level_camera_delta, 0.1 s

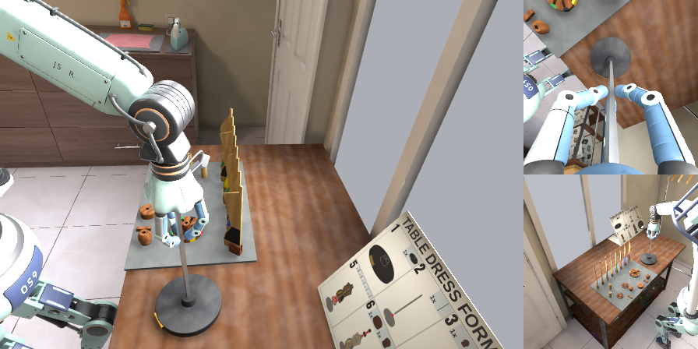R -123 469 416, 1 100 0, 58 0 -82, 12, tips 0 -14 146, 12 7 146, -12 7 146. Base. Camera 717, 4 61 79, 100 -7 0

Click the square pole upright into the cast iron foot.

R500508500500500501502t500499500i501501501m500501501
